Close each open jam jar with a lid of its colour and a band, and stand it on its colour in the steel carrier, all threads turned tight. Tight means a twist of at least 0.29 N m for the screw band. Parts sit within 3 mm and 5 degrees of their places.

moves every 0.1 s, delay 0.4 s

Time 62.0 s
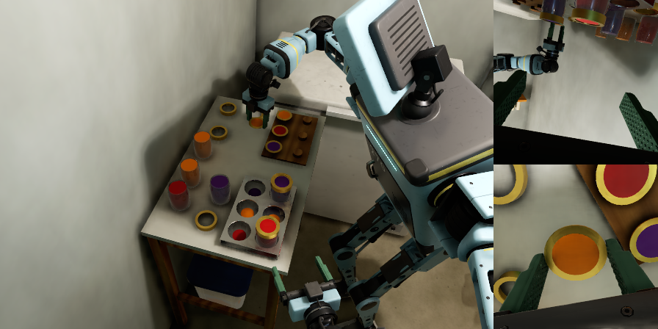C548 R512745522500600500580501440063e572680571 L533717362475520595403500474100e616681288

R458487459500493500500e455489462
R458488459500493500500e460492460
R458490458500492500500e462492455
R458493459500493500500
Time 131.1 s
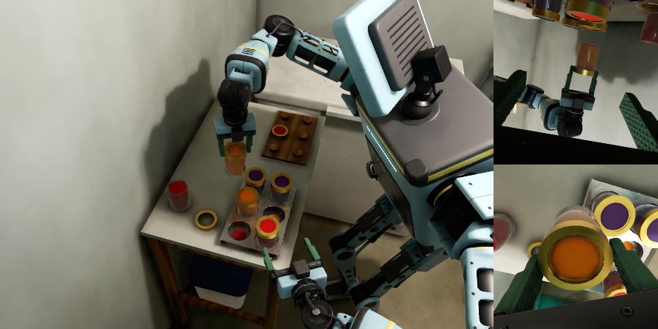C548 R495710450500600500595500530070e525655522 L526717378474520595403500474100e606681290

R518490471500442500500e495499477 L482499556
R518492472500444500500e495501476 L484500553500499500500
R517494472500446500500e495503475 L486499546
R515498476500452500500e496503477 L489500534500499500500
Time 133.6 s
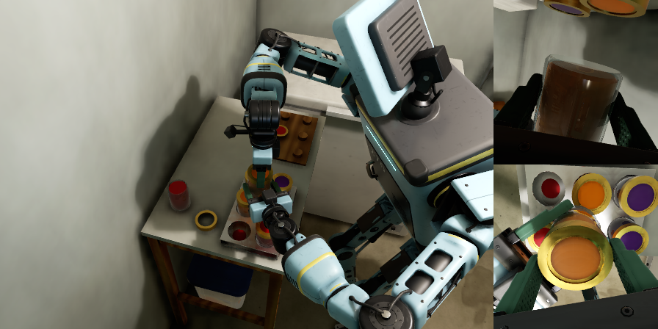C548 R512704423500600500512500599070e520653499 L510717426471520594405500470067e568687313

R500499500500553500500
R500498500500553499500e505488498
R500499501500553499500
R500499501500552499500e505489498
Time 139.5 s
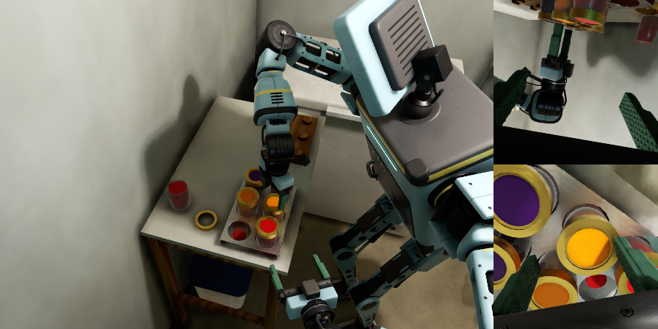C548 R523736432500600501549501413080e523646500 L531717363475520595403500474100e614681288

R503504565501493500500e536535569
R506505566501494500500e545533564
R511507565501494500500e552534557
R514509563501494500500e558537550
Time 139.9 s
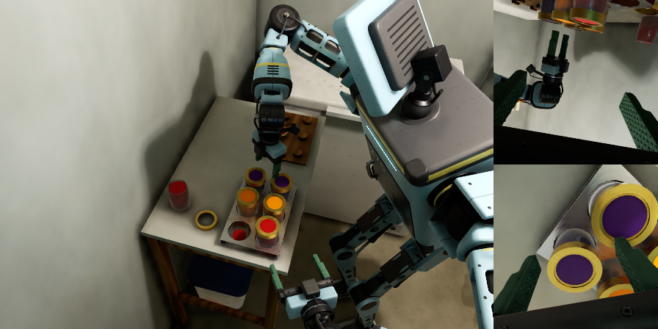C548 R520734460500600500557500418080e530651530 L531717363475520595403500474100e614681288

R517510562501494500500
R520513562501493499500
R522517558501493499500
R524522554501494499500
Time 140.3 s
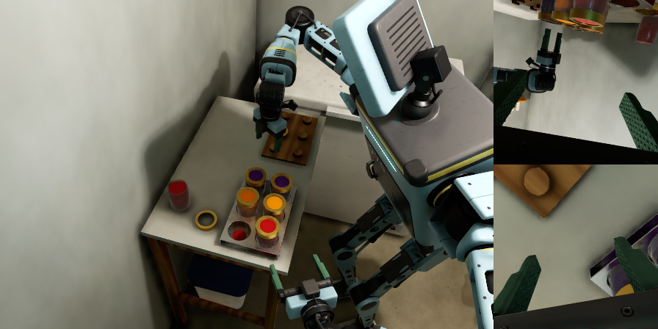C548 R523736488500600500566500425080e549666558 L531717363475520595403500474100e614682288

R518525538501495500500
R511525522501496500500
R504515509
R501505503
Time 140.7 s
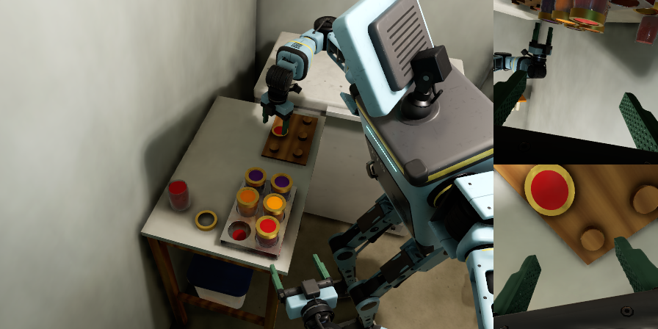C548 R531742514500600499573499432080e579683574 L531717363475520595403500474100e614682288

hold
hold
R499504500
R499509500
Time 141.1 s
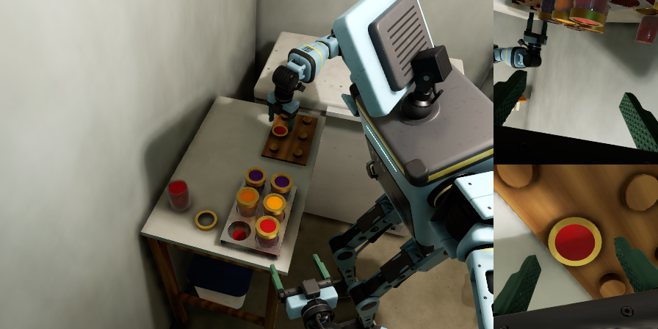C548 R536751525500600500577500436080e593688575 L531717363475520595403500474100e614682288

R499516499
R500519499e492492500
R500513500e495491501
Re499498500
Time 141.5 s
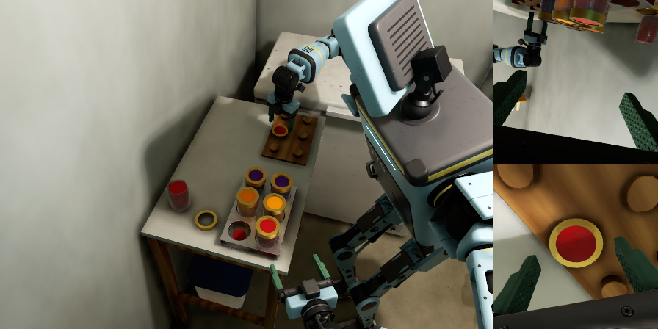C548 R536752525500600500577500436080e593688575 L531717363475520595403500474100e614682288

hold
hold
R500500500500500500482
R500500500500501500500
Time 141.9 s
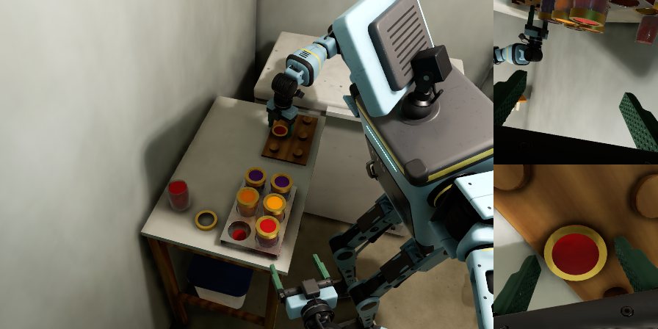C548 R536759525500600500577500436080e591686575 L531717363475520595403500474100e614681288

hold
hold
hold
R500498500
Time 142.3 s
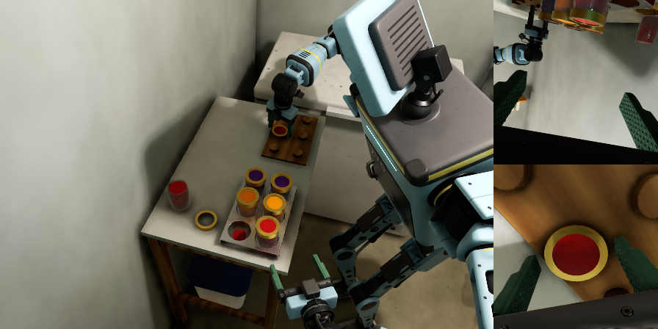C548 R536759525500600500577500436080e591686575 L531717363475520595403500475100e614681288

R500487500
R500477500500499500500
R500483499
R500494499
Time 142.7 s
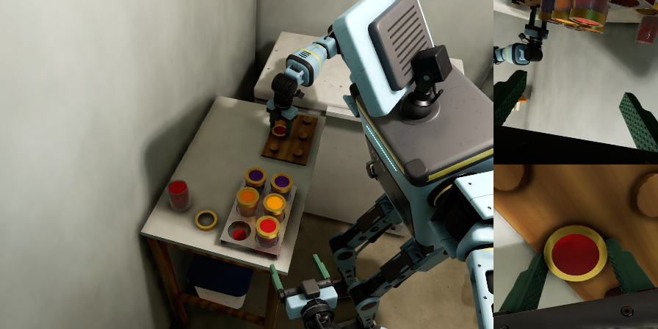C548 R536759525500600500576500435063e591686575 L531717363475520595403500475100e614681288

hold
hold
hold
hold
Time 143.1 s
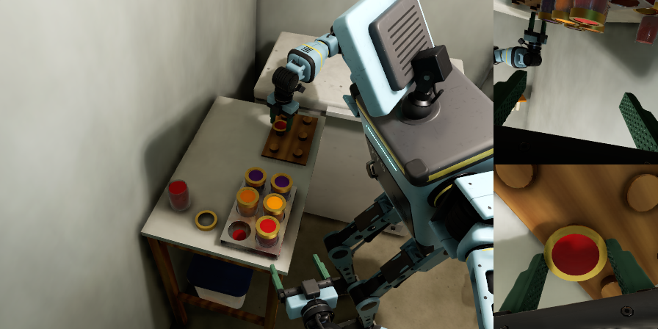C548 R536752525500600500577500436063e592686576 L531717363475520595403500474100e614681288

B500501505
B500502519
R500500500 B499503537
B499504550
B499505555
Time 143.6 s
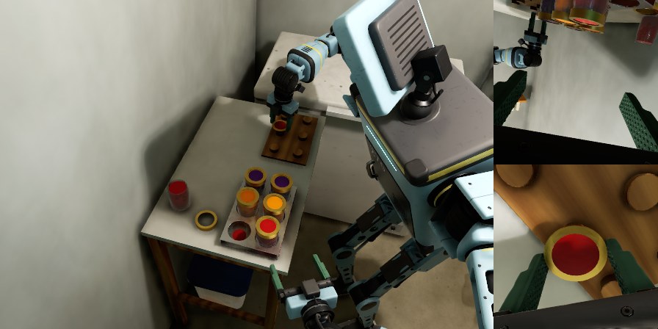C548 R536752525500600500577500436063e592686576 L531717363475520595403500474100e614681288

B499505551
B499503537
B500501518
hold
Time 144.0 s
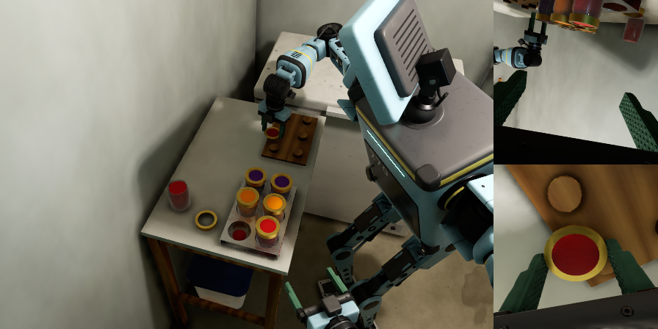C548 R527752512500600500584500445063e579686570 L541717351464520591407500463100e629681286

hold
hold
hold
hold
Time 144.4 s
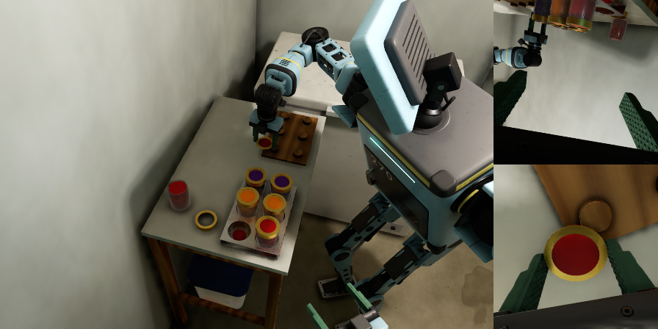C548 R520752501500600500589500453063e565686562 L550717342455520587411500455100e647681286

hold
R488497491500498500500
R476493480500496500500
R464489470500495500500
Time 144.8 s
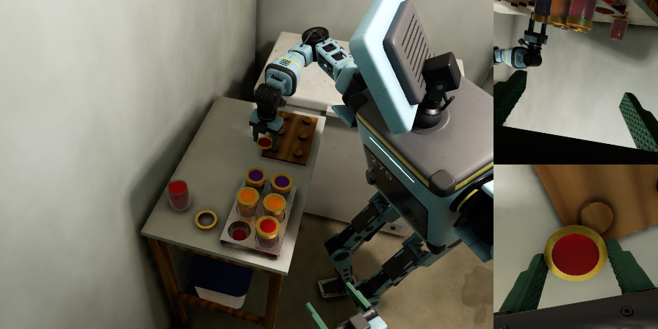C548 R520752501500600500588500453063e565686563 L549717342456520587411500455100e646681286

R456486464500494500500
R453485462500493500500
R452486461500493500500e449479462
R452486461500493500500e455479459
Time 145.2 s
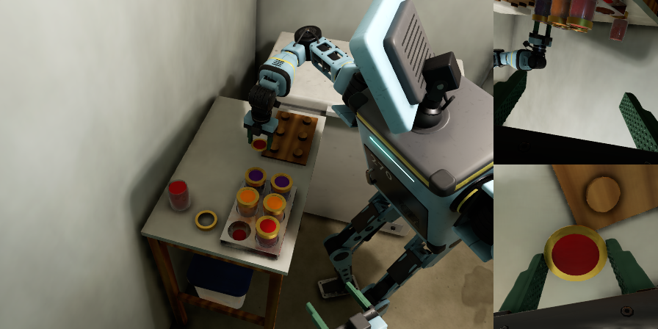C548 R514750496500600500590500457063e557684560 L550717342456520587411500455100e646681286

R452485461500493501500e461482458
R453486461499492501500e465485455
R453487462500492500500
R451486461500493501500
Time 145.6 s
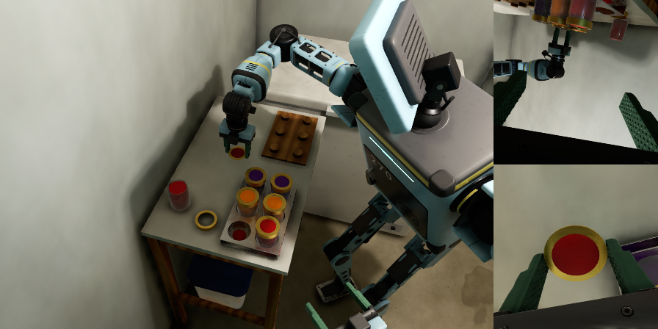C548 R493744479501600500594499466063e534675546 L549717342456520587411500455100e646681286

R452488462500493501500
R453489463500493500500e479496444
R456491465500494500500
R464495472500495501500
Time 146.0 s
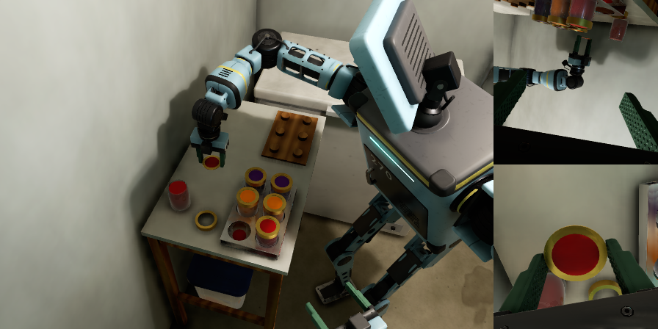C548 R472737462501600500597499477063e518668525 L549717342456520587411500455100e646681286

R475501480500496501500
R486503491
R495502498500499501500
hold
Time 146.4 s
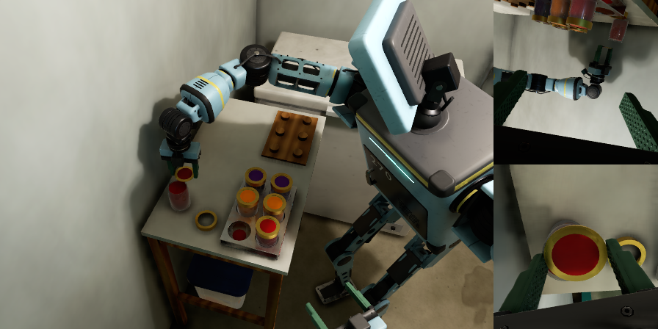C548 R452733446501600500599499487063e508668500 L549717342456520587411500455100e646682286

hold
R500500501
hold
R500500501
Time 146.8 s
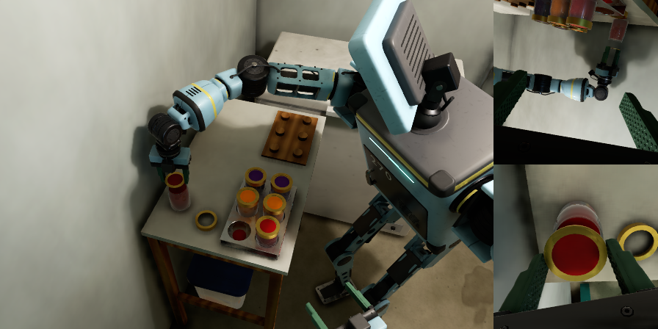C548 R447734442500600500599500490063e506670490 L549717342456520587411500455100e646682286

R499500502
hold
hold
hold
R502511499
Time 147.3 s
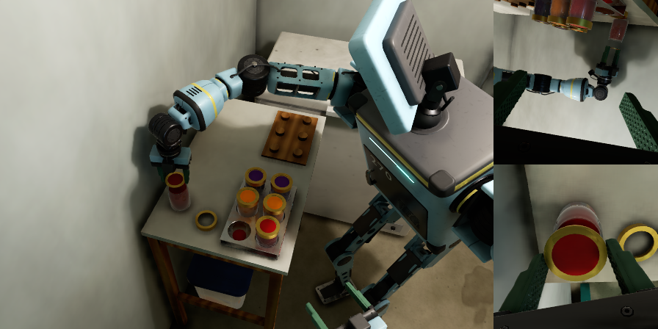C548 R447734442500600500599500490063e506670490 L549717342456520587411500455100e646682286

R503520498
R503519498
R501511499
hold
R500502500
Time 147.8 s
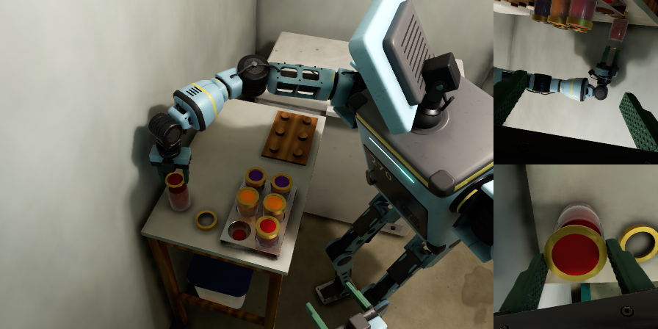C548 R447735443500600500599500490063e506671491 L549717342456520587411500455100e646682286

hold
hold
hold
R500500500500501500523
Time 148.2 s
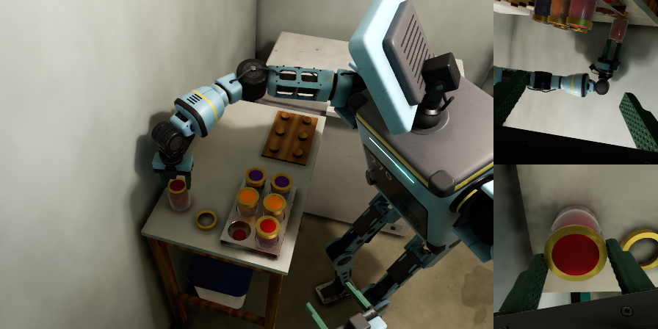C548 R448741442500600500599500490063e506674491 L549717342456520587411500455100e646682286

hold
hold
R501498499
R504489497500498500500
R509481493500494500500e501486502
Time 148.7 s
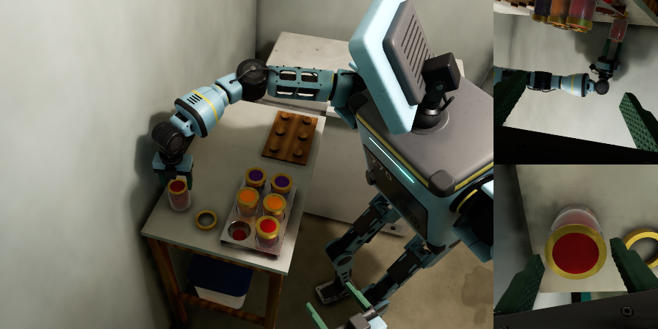C548 R448741442500600500599500489078e506674491 L549717342456520587411500455100e646682286

R522483482500490500500
R536492471500486500500
R542504466500484500500
R539515468500485499500e500499494
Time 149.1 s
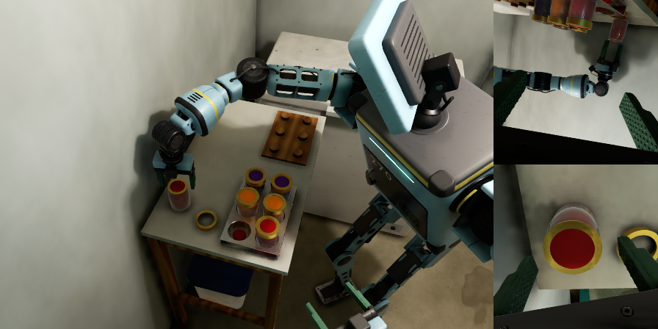C548 R449738441500600500600500491086e506673491 L549717342456520587411500455100e646682286

R529531477500487499500
R517543487500490500500
R508543495500494500500
R502532498
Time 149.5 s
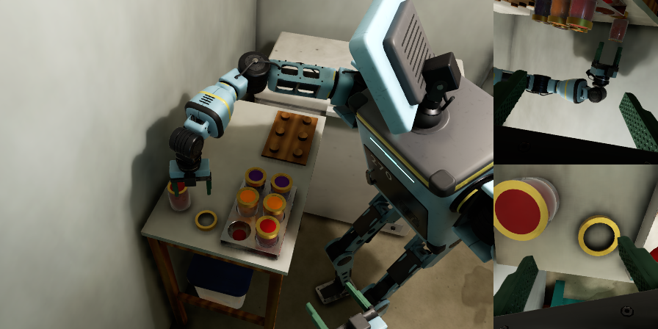C548 R464736429499600500599501512086e507669492 L550717342456520587411500455100e646681286

R500516500
R500506500
hold
hold
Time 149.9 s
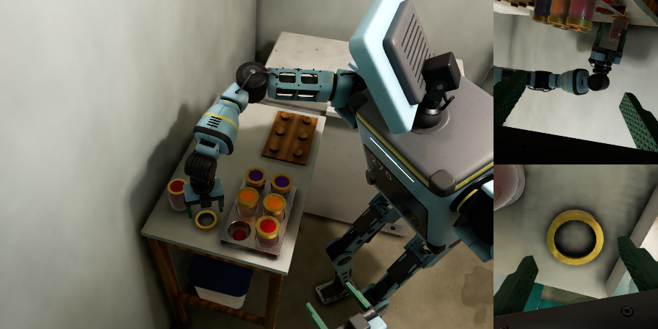C548 R471753424500600500597500525086e506675489 L549717342456520587411500455100e646681286

R499507501
R499514501
R500519500e499508494
R500519500e500507496
R500513500
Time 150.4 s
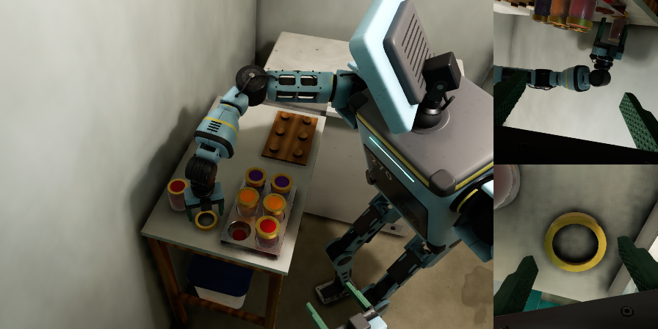C548 R471756424500600500597500524086e506677488 L549717342456520587411500455100e646681286

R500505500
hold
hold
R500500500500501500472
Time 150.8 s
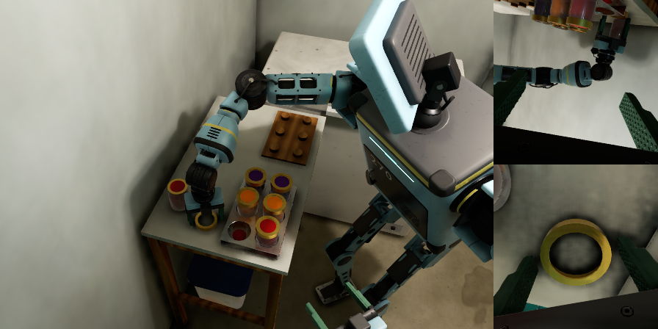C548 R471763424500600500597500524086e506680486 L549717342456520587411500455100e646681286

hold
R500500500500501500500
hold
hold
R499497500
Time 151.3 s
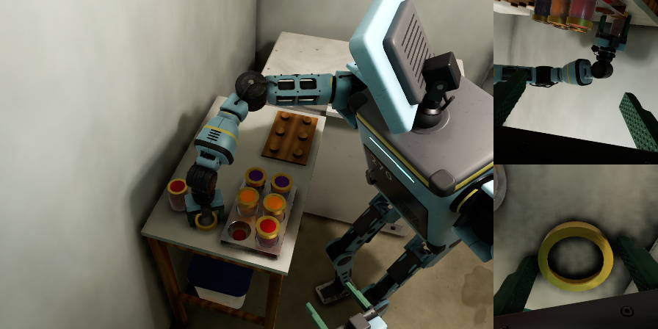C548 R471764424500600500597500524083e506681486 L549717342456520587411500455100e646681286

R499483500500499500500
R500466500
R500450499e501474507
R497444502500499500500e502471507
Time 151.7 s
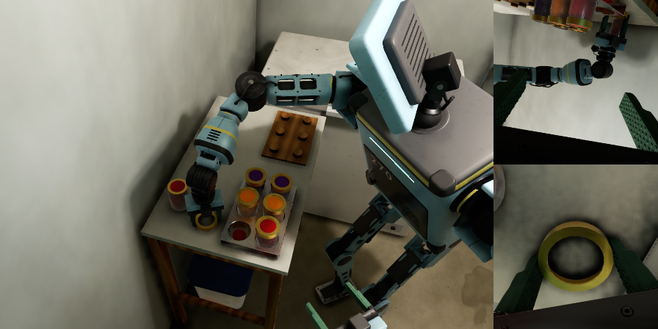C548 R471764424500600500597500523069e506681486 L549717342456520587411500455100e646681286

R485451512500492500500e503477510
R472466524501485499500
R460482533501480499500
R455494535500479500500
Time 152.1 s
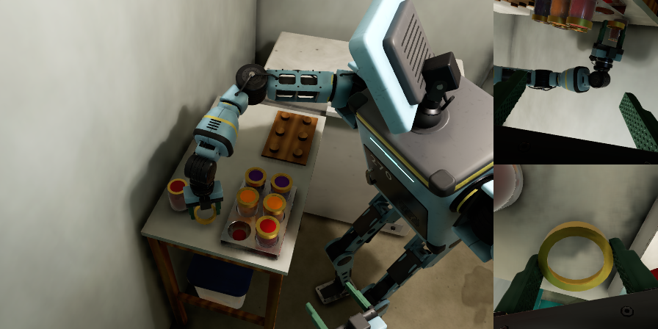C548 R470751424500600500597500524069e506675489 L549717342456520587411500455100e646681286

R464505529500483500500
R476509520501487500500
R488508510501492501500
hold
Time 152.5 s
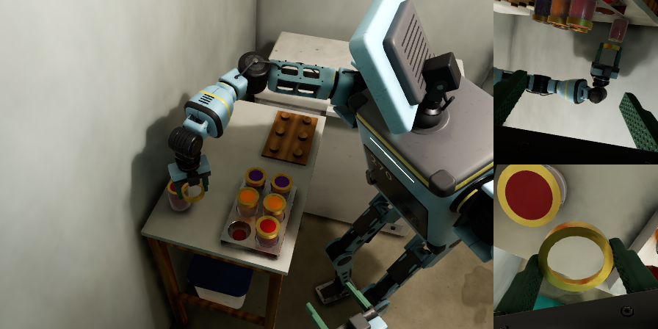C548 R459735433500600500590500543069e507669492 L549717342456520587411500455100e646681286

hold
hold
hold
hold
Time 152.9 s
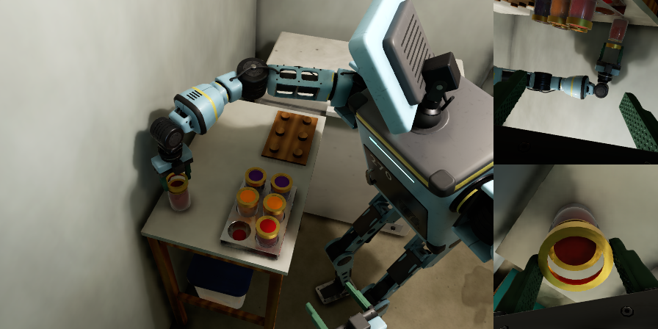C548 R448737442500600500580500560069e506673491 L549717342456520587411500455100e646681286

R500500499
hold
R500501499
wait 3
R500504501
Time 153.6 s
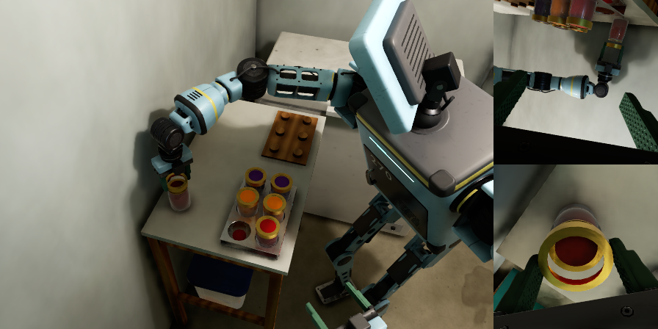C548 R448737442500600500580500560069e506673491 L549717342456520587411500455100e646681286

R500508501
R500508501
R500506500e500500499
R500505500e500499498
R499504500
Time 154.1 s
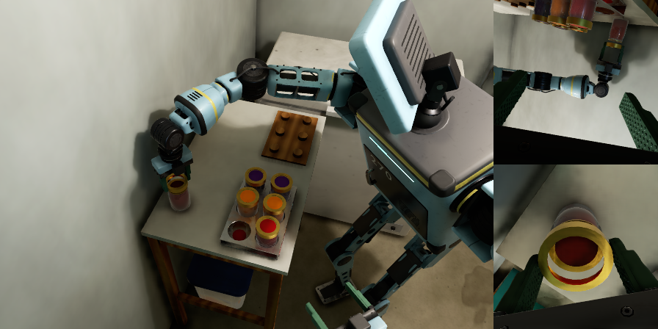C548 R448738442500600500580500560069e506673491 L549717342456520587411500455100e646681286

R499504500
R500502500
hold
hold
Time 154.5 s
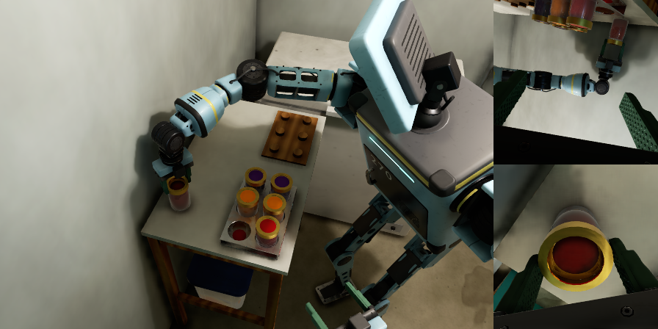C548 R448741442500600500580500560069e506674490 L549717342456520587411500455100e646681286

hold
hold
R500503500500511500500
R500505500500524500500
R500504500499538500500
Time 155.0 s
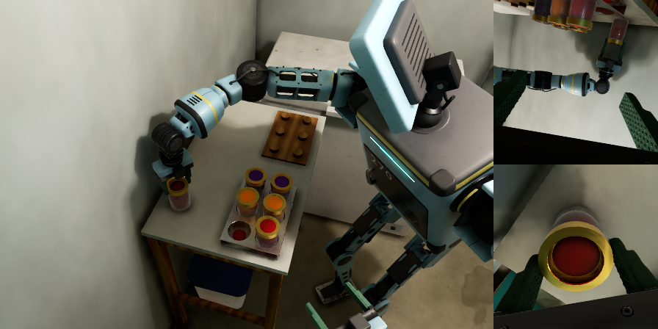C548 R448742442500600500580500560069e506674490 L549717342456520587411500455100e646681286

R500502500499550500500e500498500
R500502501500556500500
R500502500500556500500e501495498
R500502500500557501500
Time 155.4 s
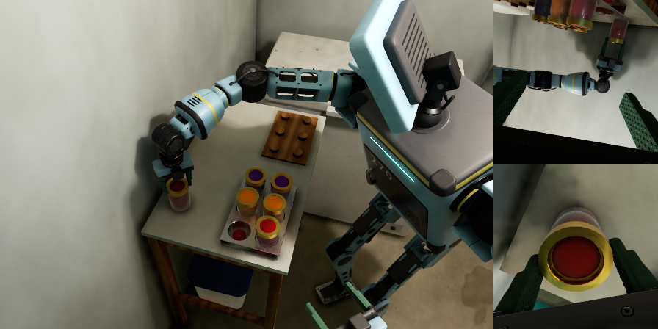C548 R448743442500600500592500539069e506675490 L550717342456520587411500455100e646681286

R500502500500557501500
R500502499499557501500
R500502499499557501500e500496499
R500502499499556501500
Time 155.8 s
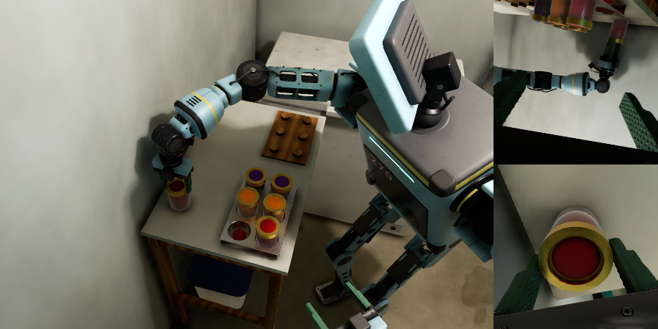C548 R448743442500600500591500459069e506674490 L549717342456520587411500455100e646681286

R500502499500556501500
R500502499500556501500e500496498
R500502499499556501500
R500501499499556501500
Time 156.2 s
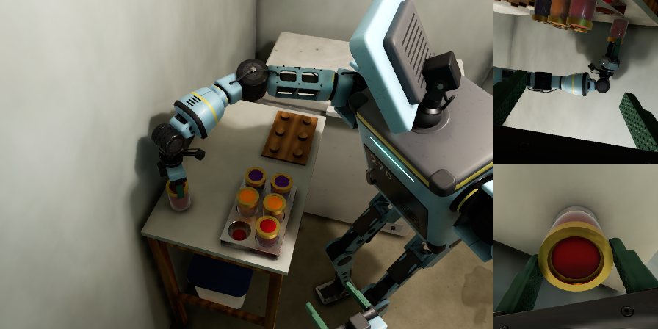C548 R448743442500600500529500404069e506673489 L549717342456520587411500455100e646681286

R499501499499557501500e500495497
R499501499499557501500
R499501499499557501500
R499501499499557501500e501496499
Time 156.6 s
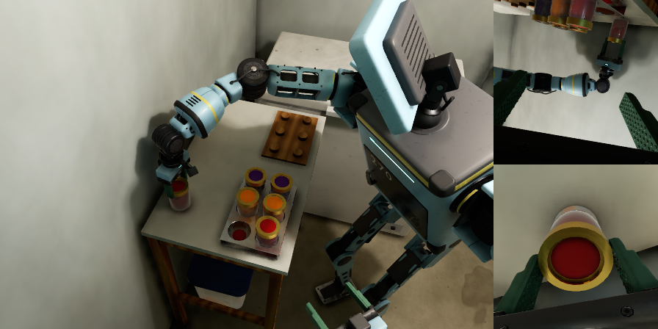C548 R448744443500600500447500415069e506672489 L550717342456520587411500455100e646682286

R499500499499552502500
R499500499500532502500
R499500500500512501500
hold
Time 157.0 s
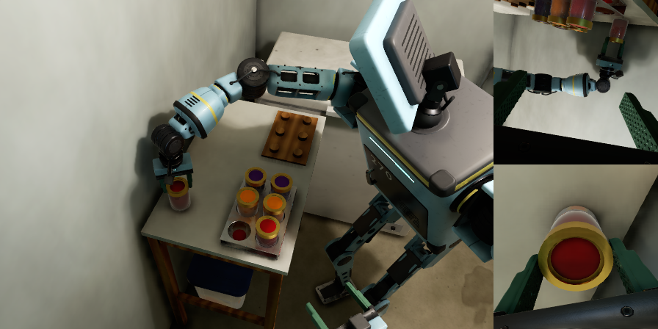C548 R448744442501600500401501484069e506670487 L550717342456520587411500455100e646681286

hold
R503489498500488501500
R507478495500474501500
R513474490500459500500e503484507
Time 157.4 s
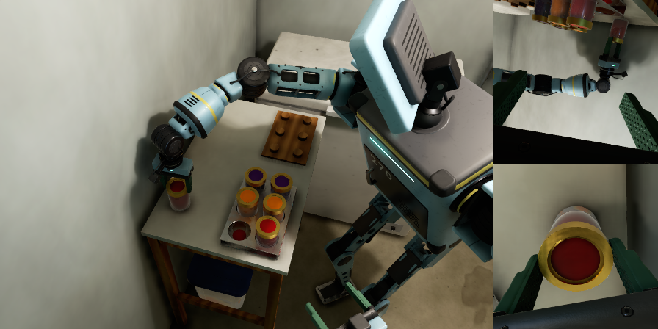C548 R448744442501600500403501524069e506669487 L549717342456520587411500455100e646681286

R519479487500449499500e503487507
R523481486501445499500e503489508
R523481485500443500500e503489508
R524484484500443499500e503492506
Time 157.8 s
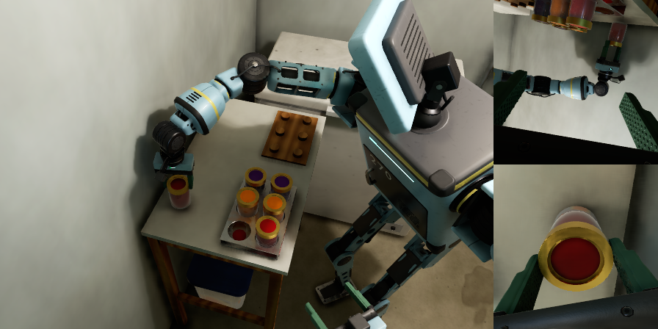C548 R450738441500600500400500497069e507667489 L549717342456520587411500455100e646681286

R524485484501443499500e502494503
R525487484501443500500e501495502
R525487484500443500500e501495502
R525485484500443499500e501495500
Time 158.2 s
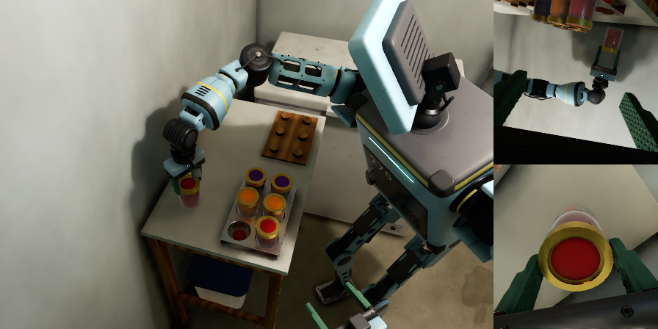C548 R460731435500600500435500424069e508662492 L549717342456520587411500455100e646682286

R525486484501443499500e501495498
R525487484501443500500e501495497
R526488483500442500500e500497496
R526488483501443499500e500499496
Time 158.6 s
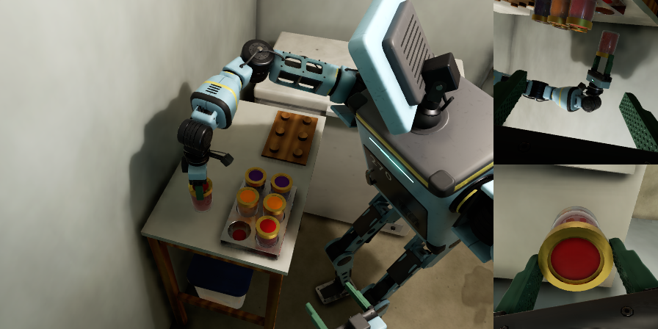C548 R470725428500600500515500401069e509659493 L549717342456520587411500455100e646682286

R525488484501444499500e500497492 L499500502
R525487484500443500500e500496492 L492500514
R525488484500443500500e500497492 L485500528500499500500
R525488484500443500500e500497491 L478499540
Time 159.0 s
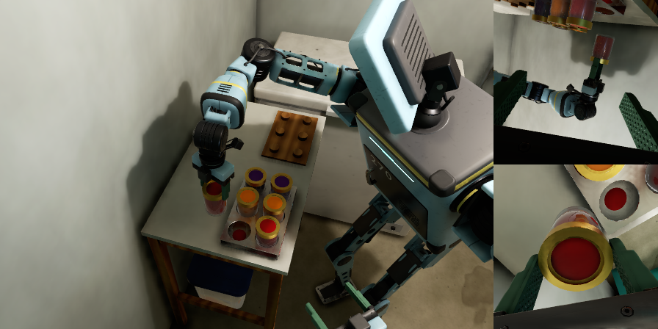C548 R481720421500600500585500447069e509658492 L549717342456520587411500455100e646681286

R525488484501443500500e500498490 L473500547500498500500
R525489484501444500500e500498488 L472501550
R525488484500444500500e500498487 L473501550500498500500
R525487484500443500500e500499487 L472500550500498500500
